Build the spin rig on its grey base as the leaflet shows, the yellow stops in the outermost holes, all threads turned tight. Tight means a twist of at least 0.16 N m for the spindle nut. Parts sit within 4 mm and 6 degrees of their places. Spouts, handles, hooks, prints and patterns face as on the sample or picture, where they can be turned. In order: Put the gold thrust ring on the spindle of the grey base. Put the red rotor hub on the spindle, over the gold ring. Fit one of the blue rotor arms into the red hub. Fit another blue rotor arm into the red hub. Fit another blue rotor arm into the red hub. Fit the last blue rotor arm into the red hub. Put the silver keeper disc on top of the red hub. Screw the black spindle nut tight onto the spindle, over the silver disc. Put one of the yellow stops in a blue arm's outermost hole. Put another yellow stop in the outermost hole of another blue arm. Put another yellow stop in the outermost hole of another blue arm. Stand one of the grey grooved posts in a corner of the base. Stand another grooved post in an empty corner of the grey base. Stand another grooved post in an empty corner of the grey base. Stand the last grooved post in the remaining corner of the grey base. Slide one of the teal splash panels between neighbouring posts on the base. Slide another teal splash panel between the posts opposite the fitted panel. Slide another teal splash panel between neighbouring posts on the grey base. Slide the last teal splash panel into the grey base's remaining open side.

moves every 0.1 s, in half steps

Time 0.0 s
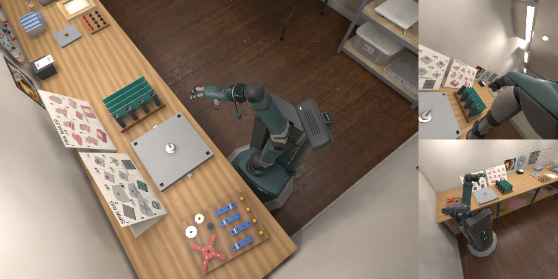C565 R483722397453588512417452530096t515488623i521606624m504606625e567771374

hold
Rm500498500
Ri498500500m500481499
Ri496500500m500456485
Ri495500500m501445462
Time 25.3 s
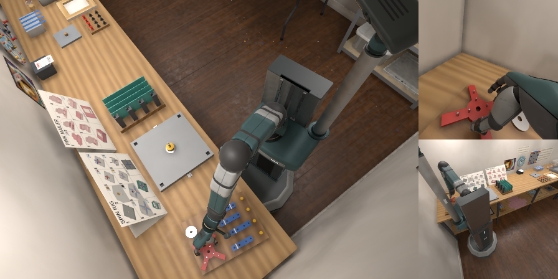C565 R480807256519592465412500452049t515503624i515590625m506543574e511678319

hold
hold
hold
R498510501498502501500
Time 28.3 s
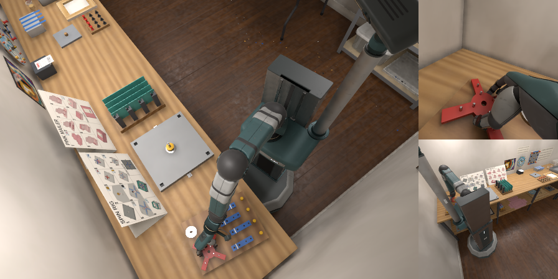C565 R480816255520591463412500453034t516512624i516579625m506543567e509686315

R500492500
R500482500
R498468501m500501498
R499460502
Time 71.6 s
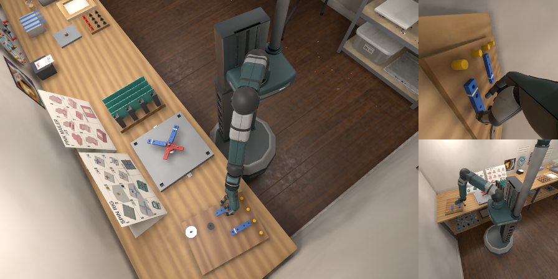C565 R500812302445580474542500409021t515522624i515572626m507544574e522687375

R500524500
R500516500
R501510502
hold
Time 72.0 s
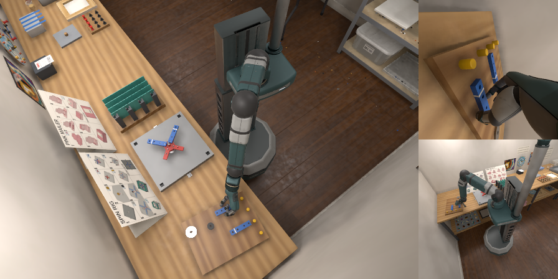C565 R500816302445579474542500409021t515522624i515572626m507544574e522690373

hold
R500502500t500505500i500494500
hold
Rt500505500i500493500
Rt501504500i501492499
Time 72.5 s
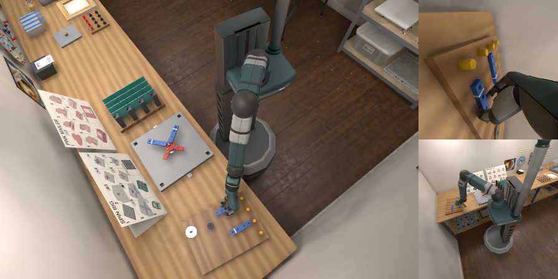C565 R500816302445579474542500409014t515526624i515568626m507544574e522690373

Rt501504500i501492499
Rt501504500i501493500
Rt501504499i501496499
Rt501510497i501490496m500500498
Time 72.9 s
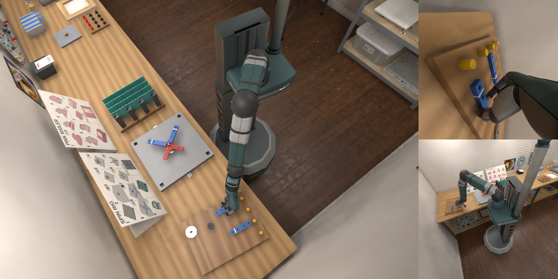C565 R500816302445579474542500409011t515528625i515563626m507544574e522690373

Rt502516495i503484494m500500497
Rt502517495i503483494m500500497
Rt502517495m500500497
Rm500500497
Rm500500497
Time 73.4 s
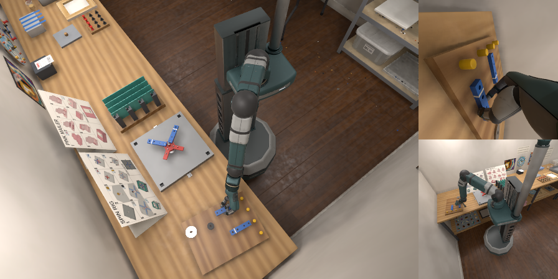C565 R500816302445579474542500409009t515529624i515562625m507544569e522690373

hold
Rm500500497
hold
R500492500m500500497
R500482500
R500470500t501512497i501489497m500500497
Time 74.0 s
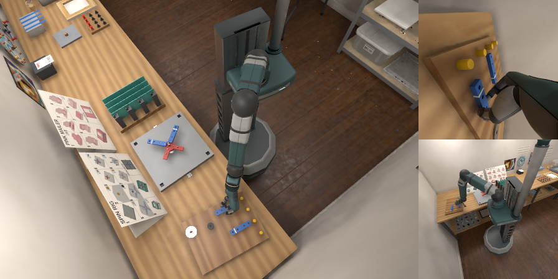C565 R500815302445580474542500409009t515529624i516562625m507544565e522689374

R500464500t501507498i501493498m500501498
R500464500
R498470501
R498482501
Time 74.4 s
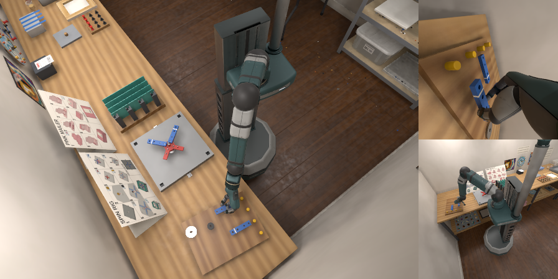C565 R500807302445580474542500409011t515528624i515563625m507545563e523683377

hold
R500500500
hold
R499500502
R488498516500502500500
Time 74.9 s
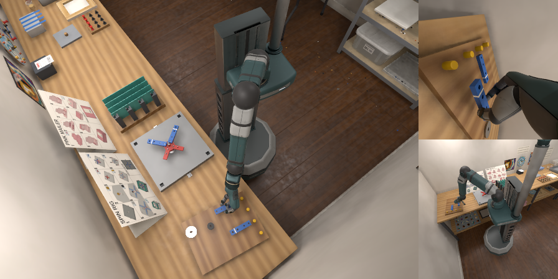C565 R500806303445579474542500409011t515528624i515563625m507545563e523682377

R474494534500506500500
R458490559500512500500
R443488580500516500500
R433488591500520500500t501509498i501492498
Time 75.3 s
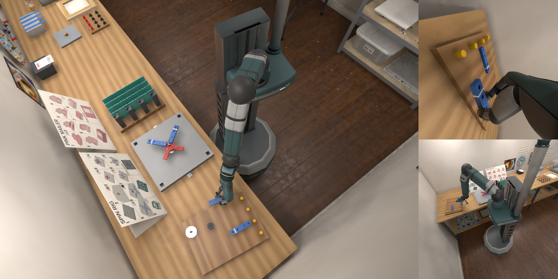C565 R493805312444580478536500407011t515528624i515563625m507545563e518678381

R430488593500522500500
R429488596500522500500t501510498i501490497
R427488596500524500500t501512497i502488496
R427486596502524499500t501513497i502486496
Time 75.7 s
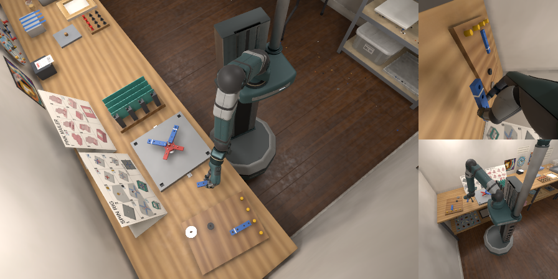C565 R476802335441580488519499402010t515529624i515563625m507545563e509672389

R427486596502526499500t501515496i502485495
R425486597500526500500t502517495i503484495
R425486597500526500500
R425488599500528500500
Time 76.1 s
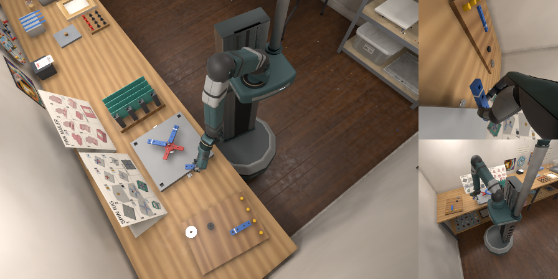C565 R463799353440580498502499400010t515529624i516562625m507545563e500668399

R427488596500528500500i502483494
R428488594500528500500
R433488589500526500500
R448498568502520499500
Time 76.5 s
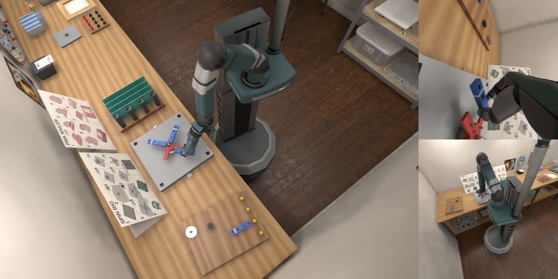C565 R448797373441580510482499402010t515529624i515562625m507545563e493665409

R466508544502512499500
R483508521501506502500t501514496i502486495
Rt501509498i502491498
Rt500507498i501493498
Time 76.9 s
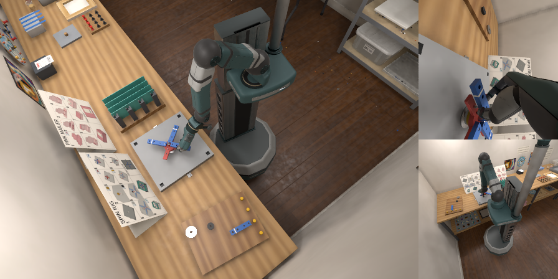C565 R442798381442580515474499403010t515529624i515563625m507545563e490666412

hold
Ri501492498
R499504502
R499506504501500502500
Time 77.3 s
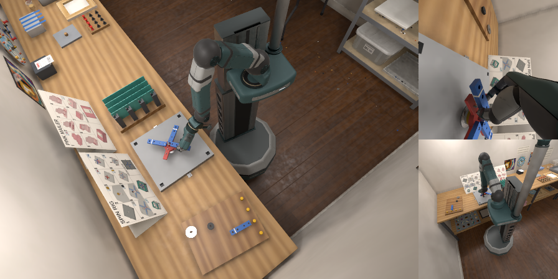C565 R442798381442580515474499403011t515528624i515563626m507545563e489667412

R501506502
R501506502
R500510500
R500514500
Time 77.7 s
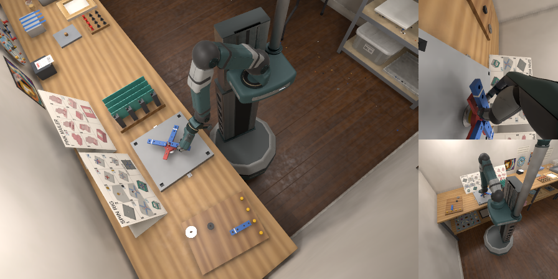C565 R442800382441580515474499403011t515529624i515563626m507545563e488668411

R500514500
R500512500
R500514500
R500516500t501508498i501491497
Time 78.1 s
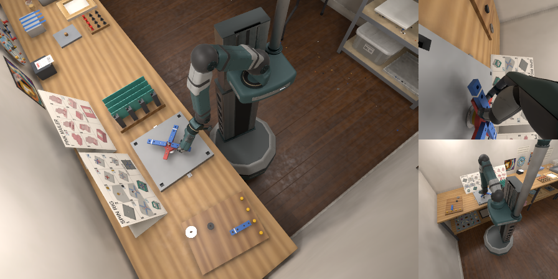C565 R442802382441580515474499403010t515529624i515563626m507545563e486671410

Rt502507499i501492498
R502502499
Rt501510498i501491498
R500502500t501509498
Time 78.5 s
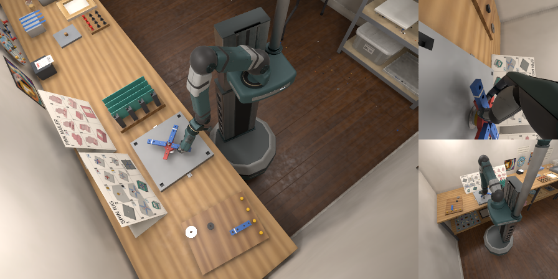C565 R442804382441580515474499403010t515529624i515563626m507545563e486672409

hold
Rt501503499i501496499
R499498498t500499500i500501500
R500500494500502494500t500497500i500503500
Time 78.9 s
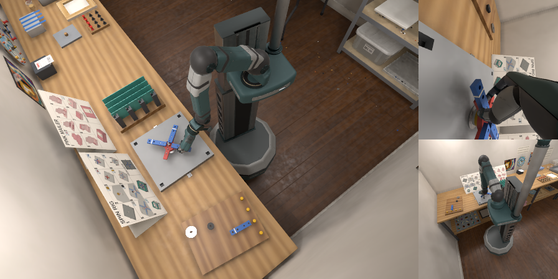C565 R442804382441580515474499403012t515527624i515563626m507545563e486672409

R501502489499506488500t500496500i500505500
R501500487496508485500t501486500i500515500m500498503
R500498485495512483500i500513500m500498507
R495496483493514481500t500493500m499499508
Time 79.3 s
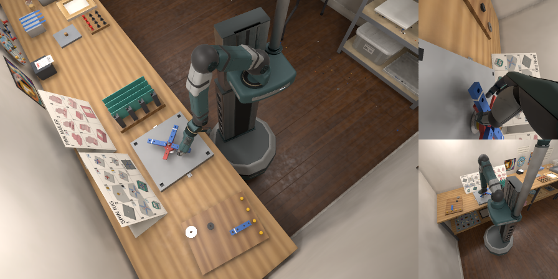C565 R443804379452586516468500405028t515516624i515576626m507543566e488670409

R492496477492518477500m499500506
R486496471489524474500m500501504
R481498468486530473500t500501500m500500503
R473498468484534473500m500500502
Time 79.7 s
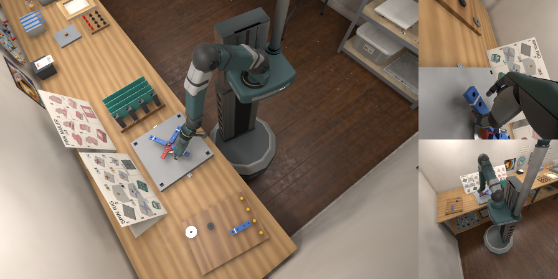C565 R440804373471595516452500412032t515514624i515579626m506543573e488669409

R464498468483536476500m500500501
R457498470482538478500
R450498476480540480500
R447500487481540482500t500502500
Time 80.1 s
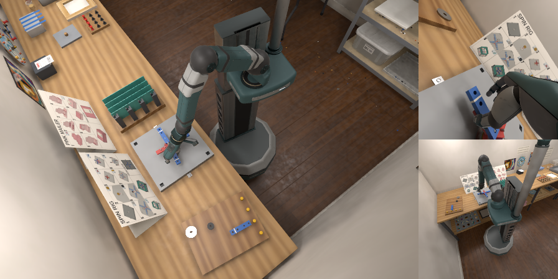C565 R434804367490599509432500427032t515514624i515579626m506543574e486672409

R447500496481540484500
R451500503482536488500
R455500510483532492500
R462498514486528493500
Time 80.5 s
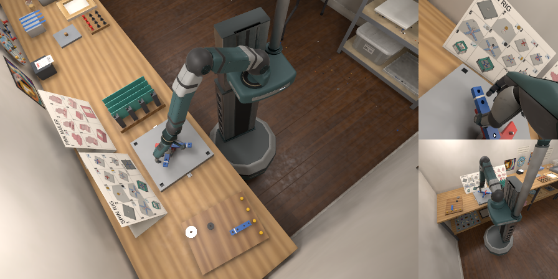C565 R422804366503600495412500452031t515515624i515579626m506543574e482676411

R471500514488524495500
R476500513489518497500
R482500511491514498500t500499500
R488500509494510500500
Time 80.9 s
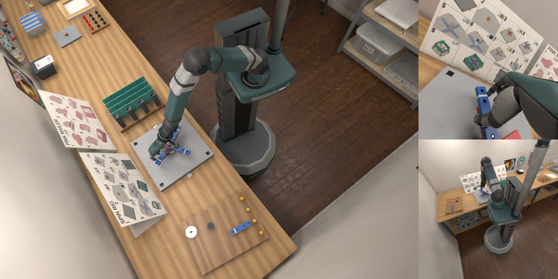C565 R417804368505599487407500464031t515516624i515579626m506543574e479677413

R491498506496508499500
R495488505
R497474503t499500500
R499462502
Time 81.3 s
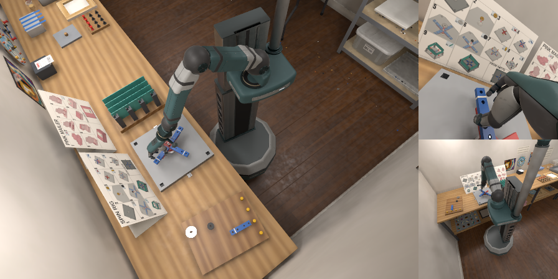C565 R415801369505599484405500469032t515515624i515579626m506543574e480675414

R501458502
R502470499
hold
hold
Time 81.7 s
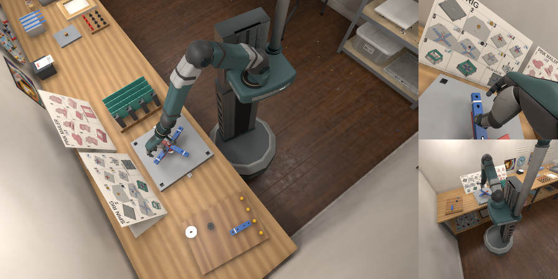C565 R416795370505599484405500469031t515515624i515579626m506543574e482671416

hold
R513500488502494501500t500504500i500496500
R532502473503484503500t500505500i500495500
R555506452506474507500t500505500i500494500
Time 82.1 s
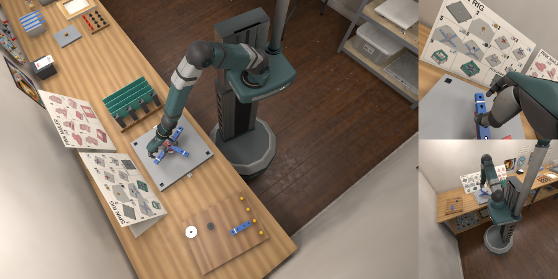C565 R417795368505599486406500466029t515516624i515577626m506543574e484671414

R576508436509464510500t500501500i500498500
R587508425509458512500t500505499i500494499
R594508419509456512500t500502500i500498500
R596508418509454512500t501505499i501493499m500500499
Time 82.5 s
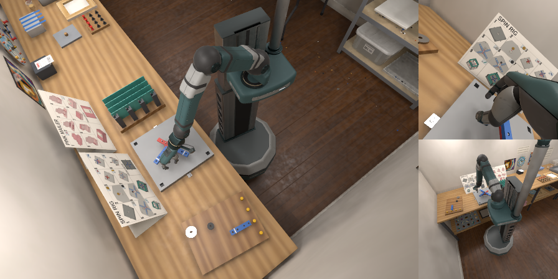C565 R436797353499600494422495438020t515522624i515571625m506543574e491670406

R598508418510454514500t500500501i500501500m500500501
R598508418508454514500t500499500m500500501
R600510417508454514500
R600510417508454514500
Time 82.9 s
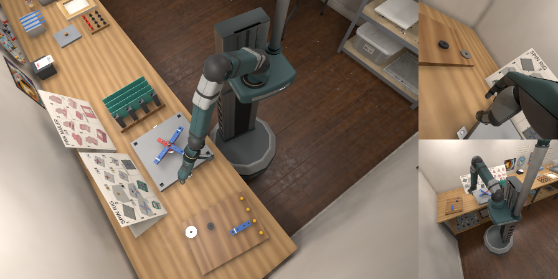C565 R456799336488599499449493414021t515522624i516571625m506543575e500671396

R600510417506456515500
R600510419504456515500
R600508419504456515500
R601510421505456517500
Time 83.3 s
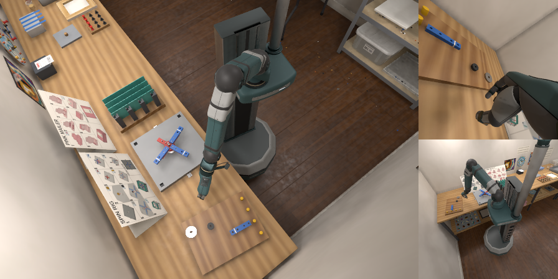C565 R474801321478598498477493403021t515521624i515571625m506543575e510674387

R599510421503456518500
R599510421503458518500
R599510421502460516500
R599510421500460516500
